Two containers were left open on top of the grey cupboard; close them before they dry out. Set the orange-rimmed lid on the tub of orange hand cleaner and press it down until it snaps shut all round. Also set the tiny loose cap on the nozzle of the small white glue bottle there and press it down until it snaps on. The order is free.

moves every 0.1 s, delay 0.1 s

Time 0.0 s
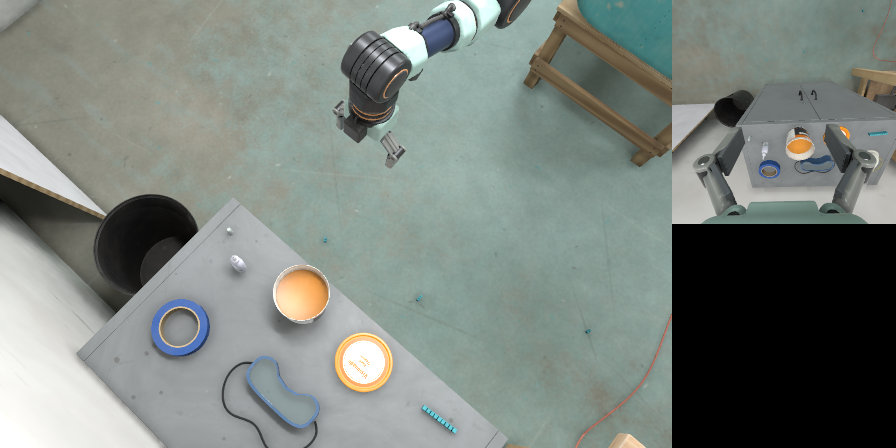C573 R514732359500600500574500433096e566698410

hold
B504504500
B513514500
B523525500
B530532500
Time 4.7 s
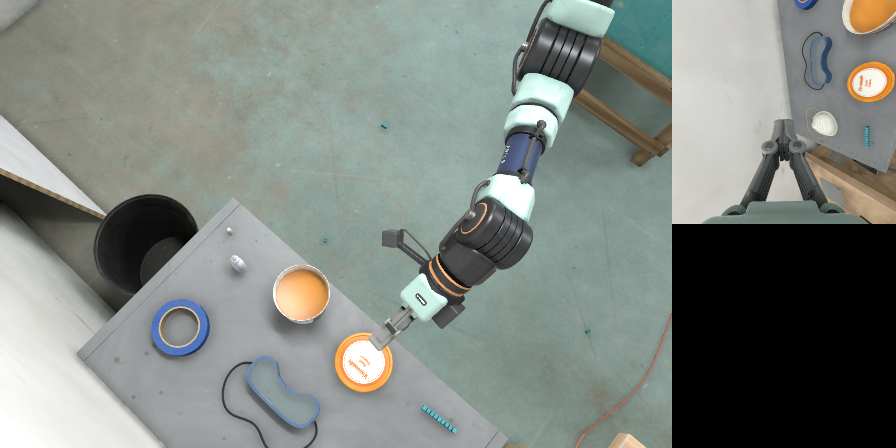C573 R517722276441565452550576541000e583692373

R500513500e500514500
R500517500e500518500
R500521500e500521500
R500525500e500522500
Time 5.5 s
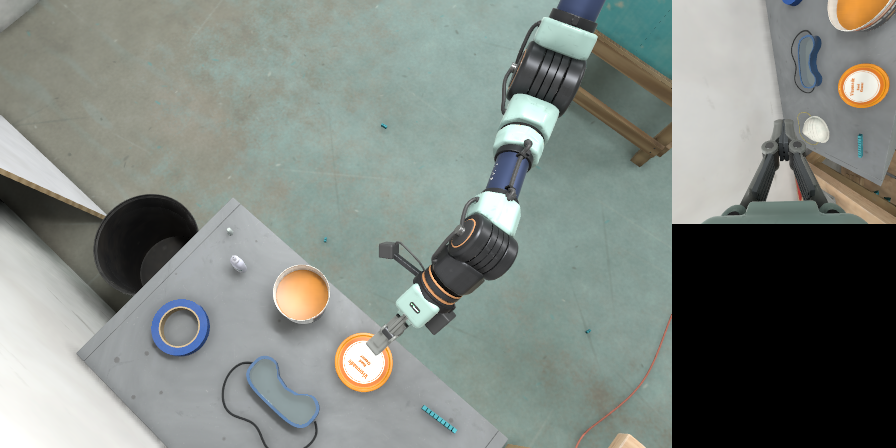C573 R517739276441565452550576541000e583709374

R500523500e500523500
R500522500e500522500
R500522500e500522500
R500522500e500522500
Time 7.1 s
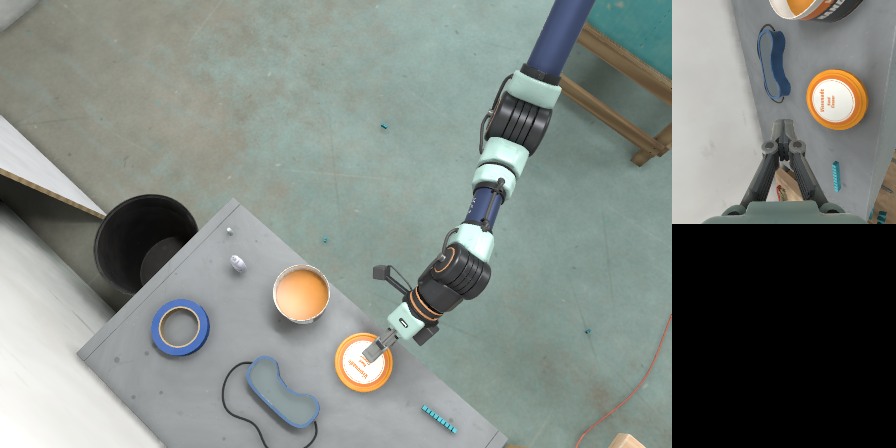C573 R517777276441565452550576541000e583746374

R500522500e500522500
R500522500e500522500
R500522500e500523500
R500520500e500523500
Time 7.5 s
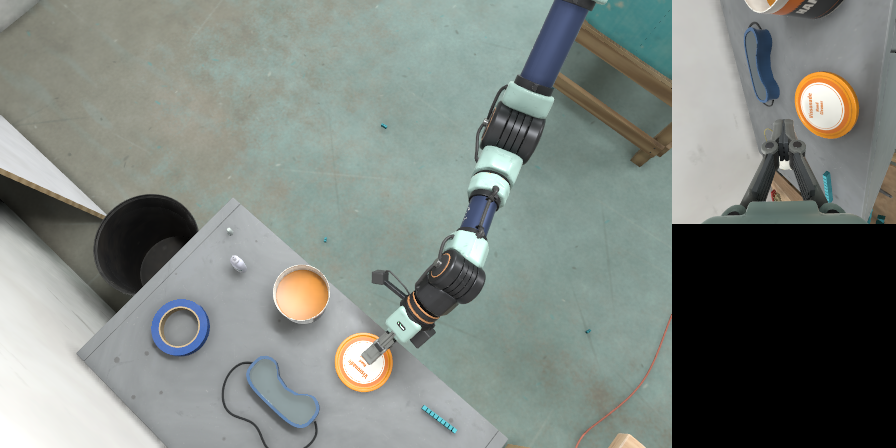C573 R517787276441565452550576541000e583755374

R500518500e500523500
R500515500e500519500
R500510500e500512500
Re500505500
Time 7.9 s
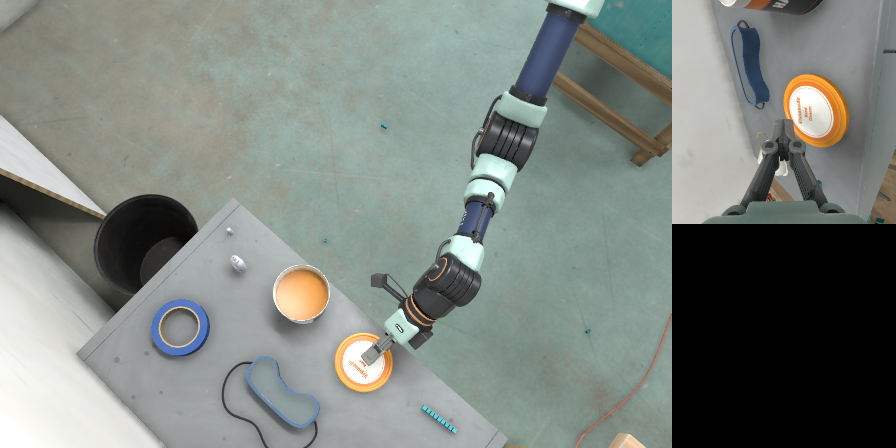C573 R517792276441565452550576541000e583763373

hold
hold
R495511497
R491521494501499500500
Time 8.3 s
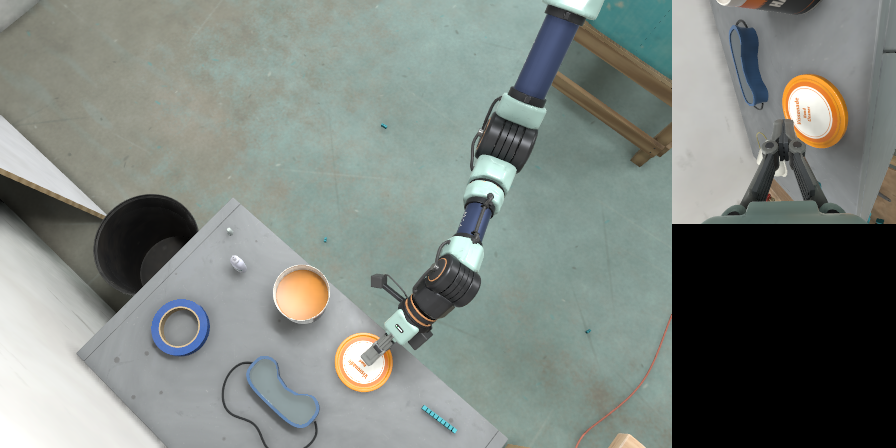C573 R516793276441565452550576541000e582762373

R491524494
R494519497
R498516500
R501512503
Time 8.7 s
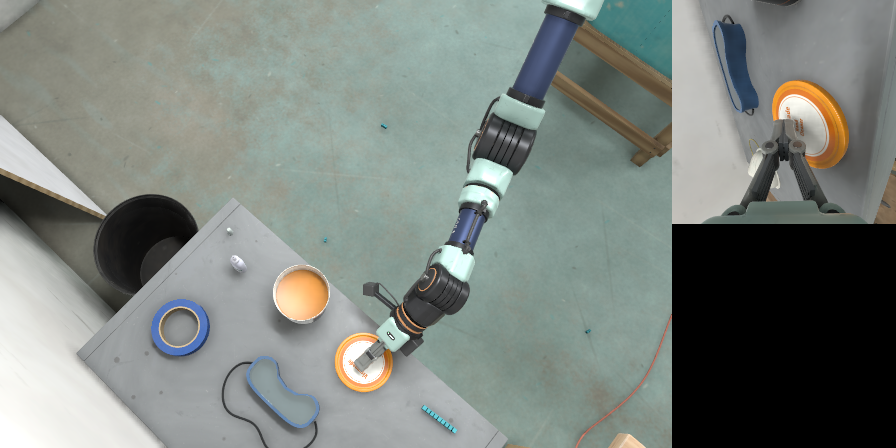C573 R513802274441565452550576542000e580759371

R507507508
R513507514
R516507518
R515507518
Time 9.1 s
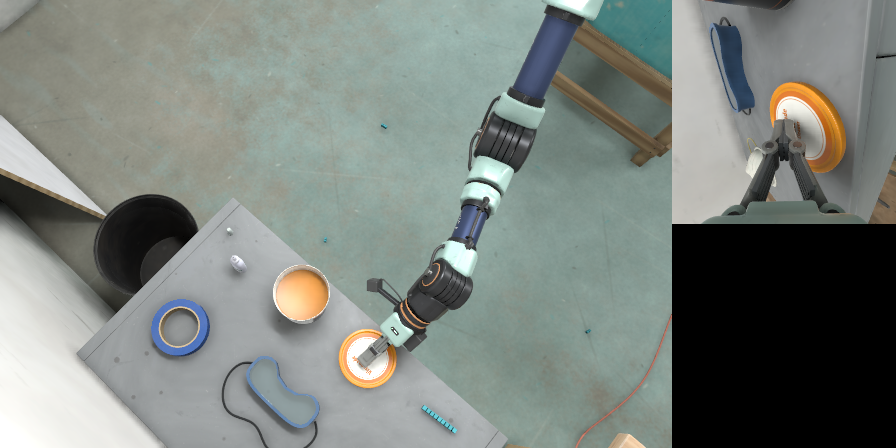C573 R517802278441564451549577541000e584766376

R515507518
R515507517
R511507513
hold
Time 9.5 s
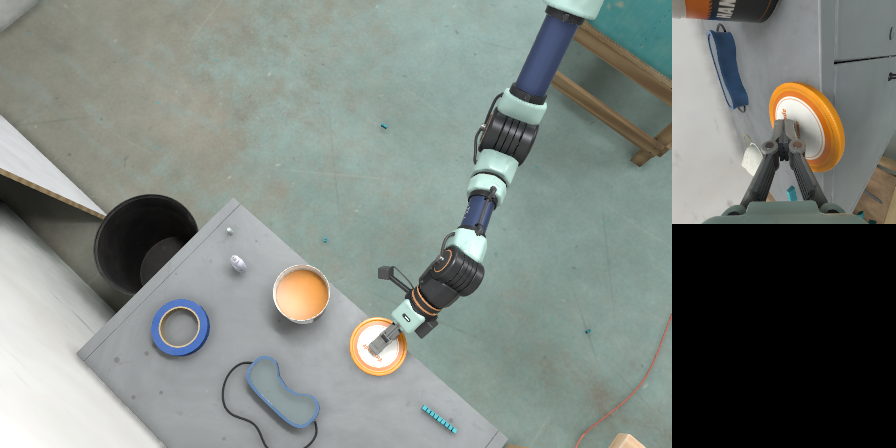C573 R522802283441564451549577541000e587772381

hold
hold
R506499507499500502500
R512492512496501505500
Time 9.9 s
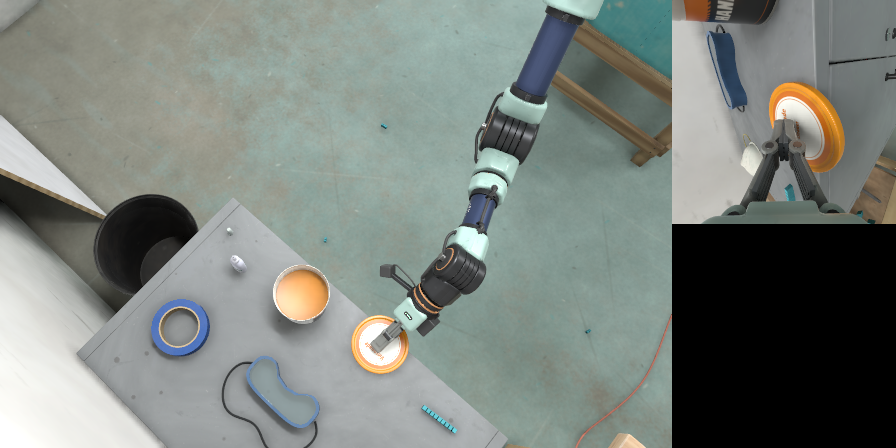C573 R524801285440562450548578540000e588773383

R516493514492501509500
R516497512490500512500
R516502513489500514500
R517503514488500515500
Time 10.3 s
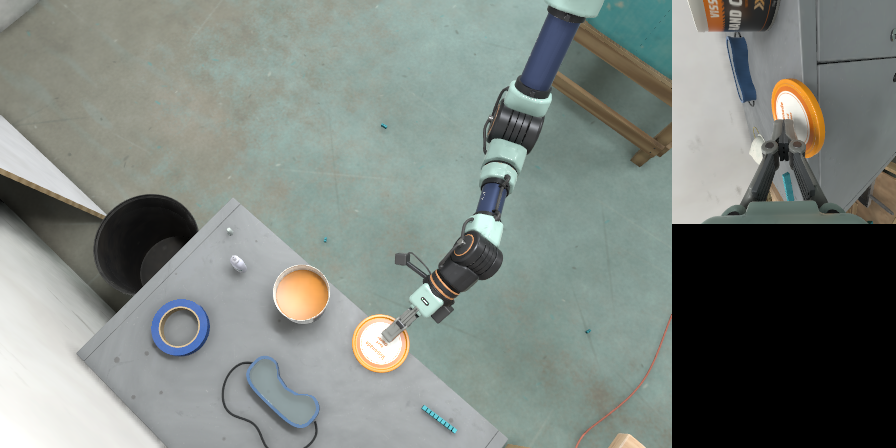C573 R530800290431544443534590529000e595781393

R517502514487500514500
R517502514487500514500
R517503514488500515500
R515506512488500515526
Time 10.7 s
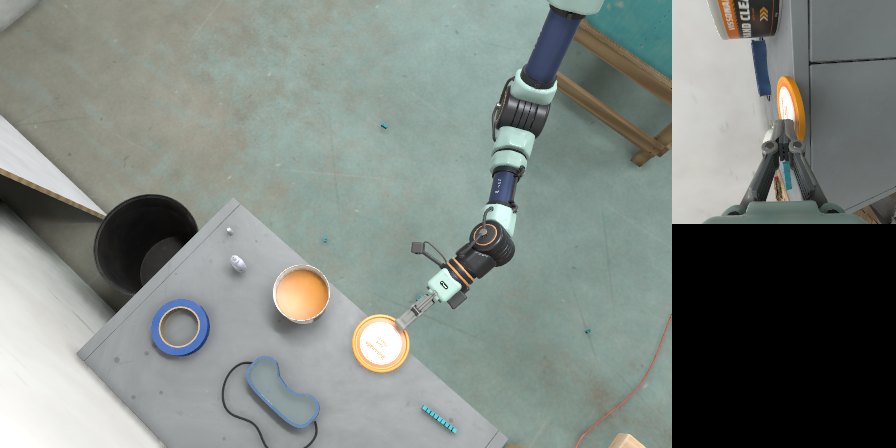C573 R536801295425523439518597515000e601787404

R510513508488500515500
R506519504488500513500
R504515500492499509500
hold
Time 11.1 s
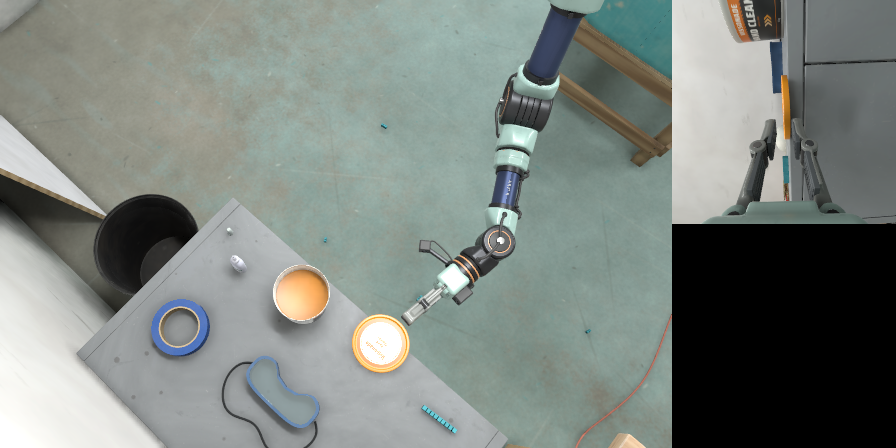C573 R539807297423501437500600501026e603787406

R500500500
hold
hold
hold
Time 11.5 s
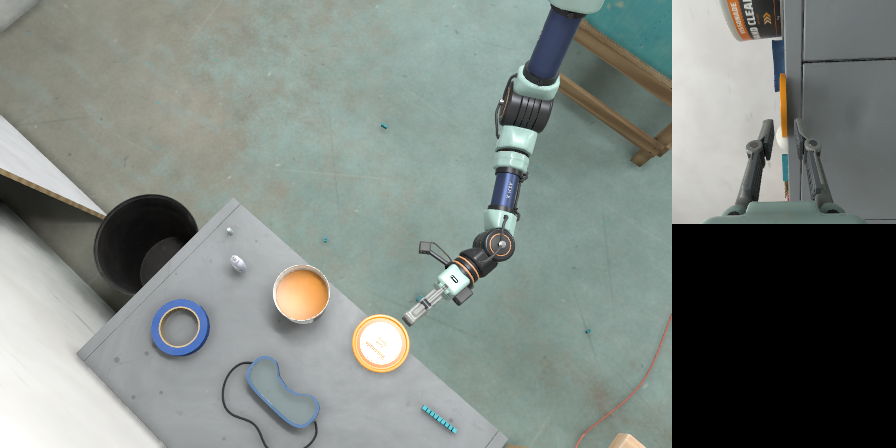C573 R539807297423500436500600500026e603787406

R496500496
R492500493
R490500492
R493500495
R497501498
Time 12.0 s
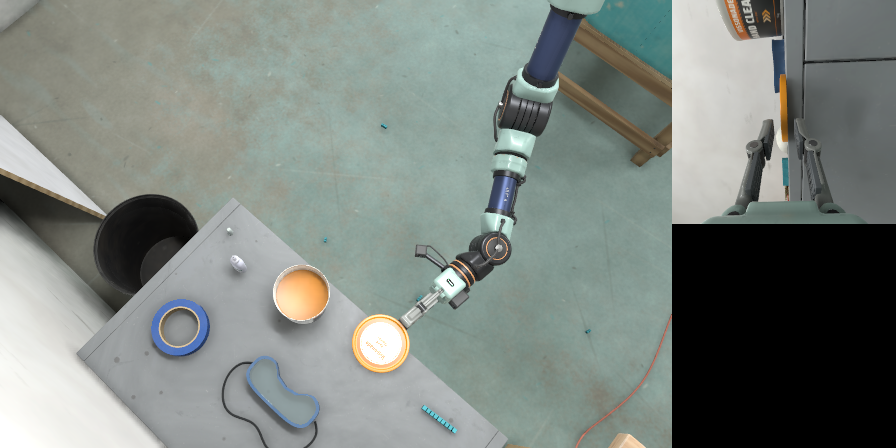C573 R536807295423500437500600500026e601786402

R499500499
hold
R500499500500500500474
R500500500
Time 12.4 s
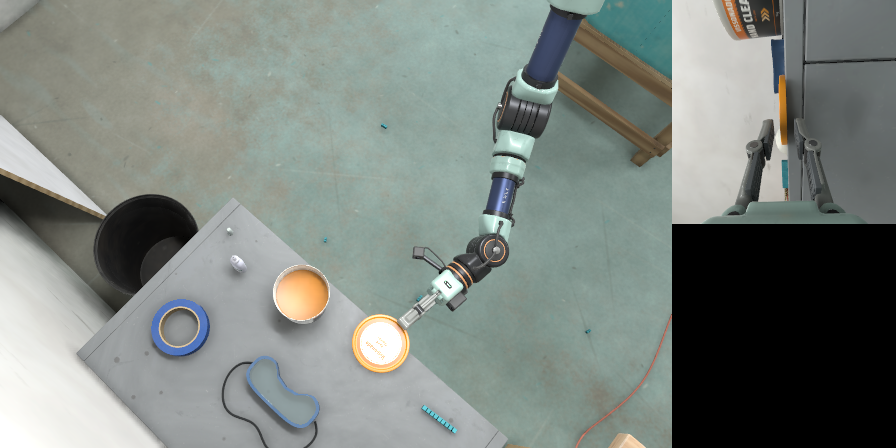C573 R536807294423500437500600500024e601786402

hold
hold
hold
hold
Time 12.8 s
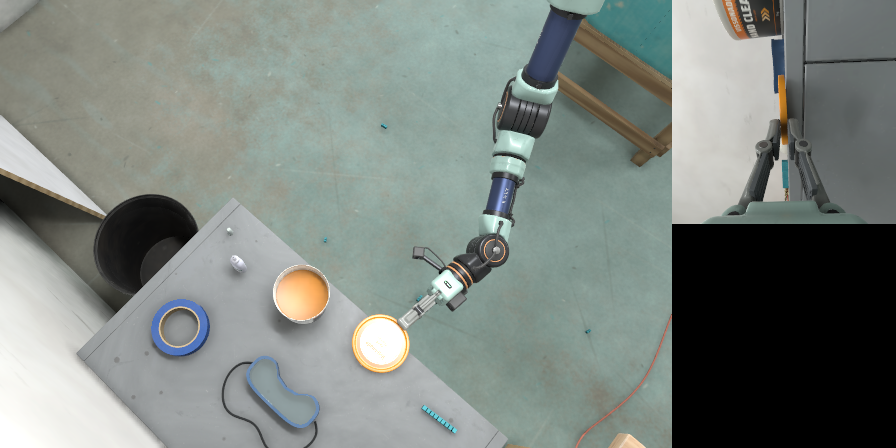C573 R536807294423500436500600500009e601786402

hold
hold
R499490499
R498479498500500499500
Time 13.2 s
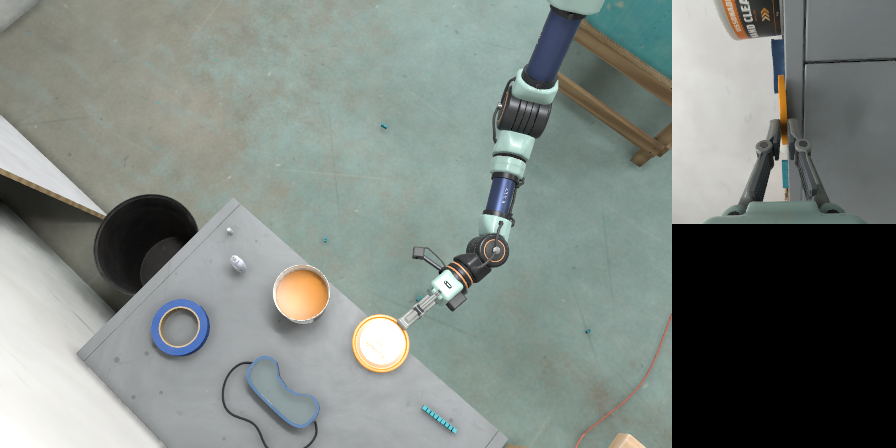C573 R536804294423500436500600500009e601786402

R497467497501500498500
R497459497502500497500
R496453497503501497500
R493452497504501496500
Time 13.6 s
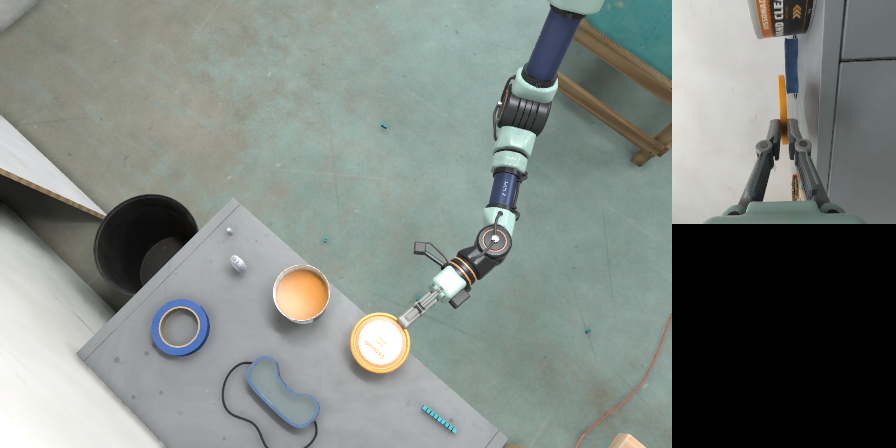C573 R534787293422506437505600504009e601786403

R484458501504501495500
R473465505504501495500
R462479511504501495500
R455490514504501495500
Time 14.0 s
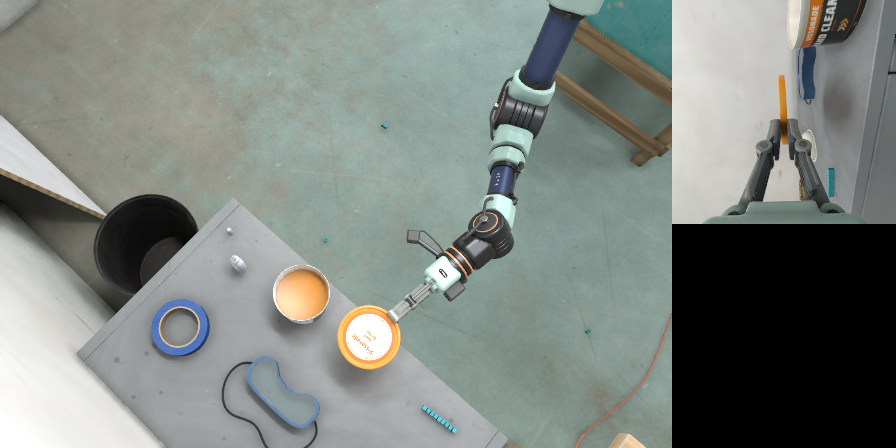C573 R522775296423515439512599509009e597784400

R453499517504501496500
R454500516504501496500
R472500510
R490500504501501499500
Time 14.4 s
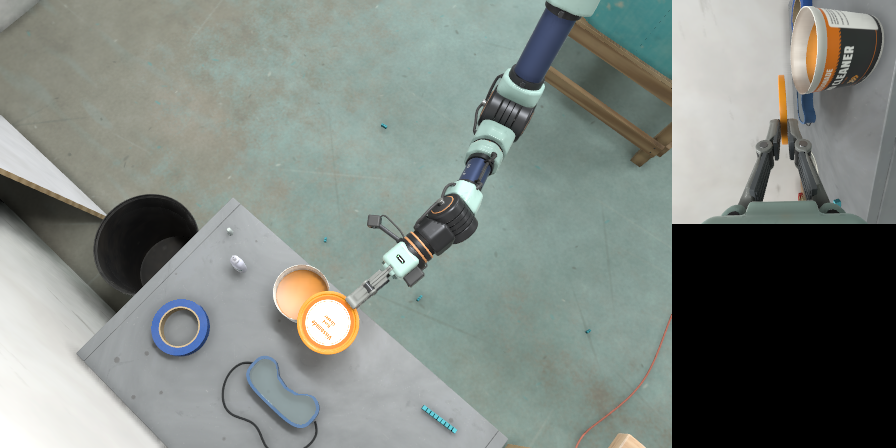C573 R507775301423521440517598513009e590783400

hold
hold
R490501512
R480502524
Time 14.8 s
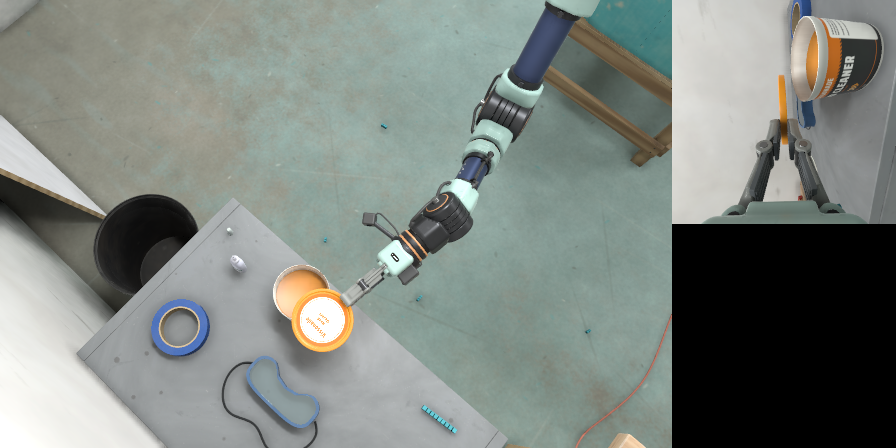C573 R506775303422521441517598513009e590783400

R474503531
R476503528
R483504520
R491506512
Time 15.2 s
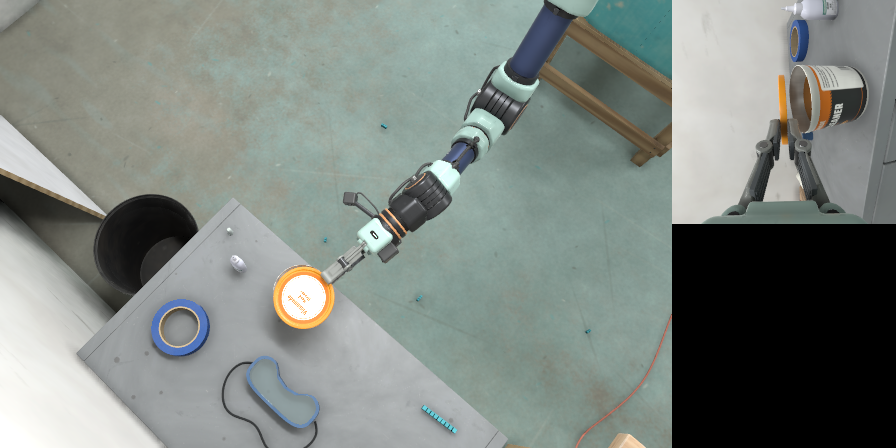C573 R497777314423521440517598513009e588785406

R497507504
R499507501
R499506500
R500505500
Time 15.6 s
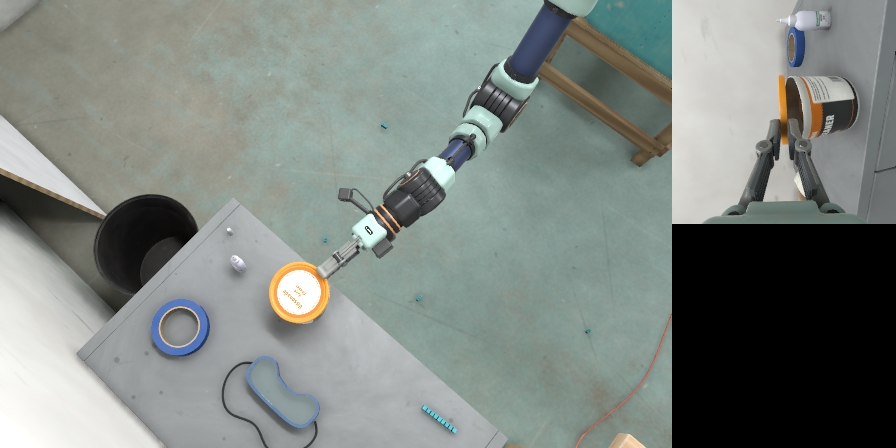C573 R496780315422521441517598513009e588785407

R501504501
R503502502
R504501503
R504501503499500501500
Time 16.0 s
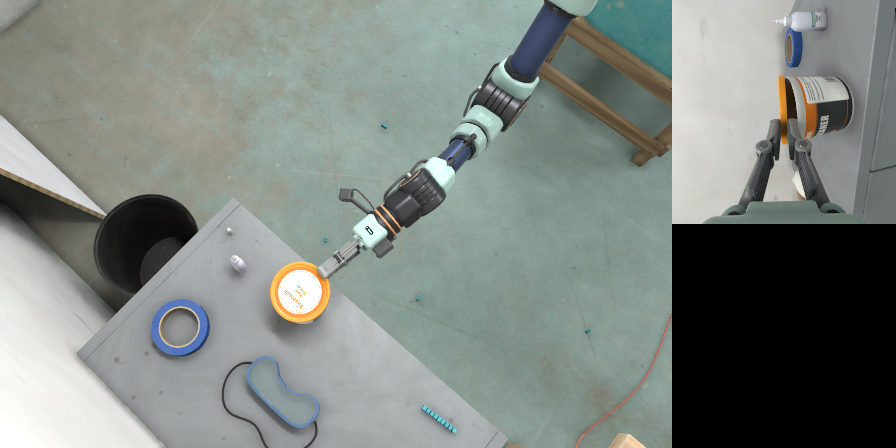C573 R497780316422521441517598513009e589786408

R503502502
R502502502499500501510
R502501501500500500506
hold
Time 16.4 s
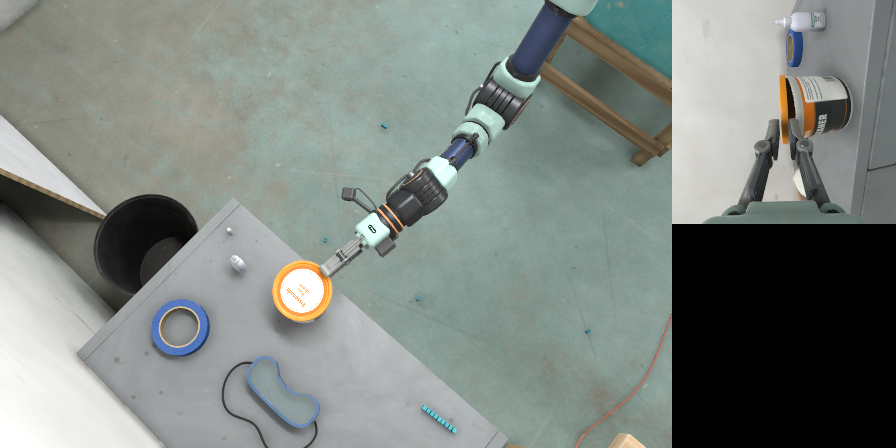C573 R498781317422519440515598512019e590786409

hold
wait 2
R500501500
R501502501
R502504502
